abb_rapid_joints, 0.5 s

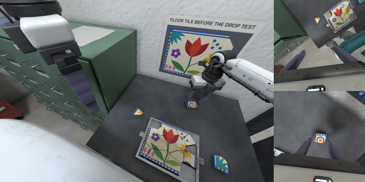R joints 83 14 -84 56 -98 90 20, 590 -116 54, 0 0 -100, 36 -93 0, 70. L joints -4 126 45 130 141 -91 31, 250 240 308, 0 0 -100, -44 -90 0, 128. Torso joints 330. Base. Camera 143 33 500, 63 29 -72, 41 -91 0
T_ROB_R: MoveAbsJ [82.5,14.4,-83.5,56.1,-98.4,90.0,20.2], vmax, fine, tool0;
T_ROB_R: g_MoveTo 69.6;
T_ROB_L: MoveAbsJ [-4.2,125.7,45.0,130.4,141.4,-91.2,31.0], vmax, fine, tool0;
T_ROB_L: g_MoveTo 128.0;
Set_torso [329.9];
Set_base [0.0,0.0,0.0];

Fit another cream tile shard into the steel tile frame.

T_ROB_R: MoveAbsJ [80.4,14.1,-84.3,55.2,-99.4,87.6,19.7], vmax, fine, tool0;
Set_base [-0.1,0.0,0.0];
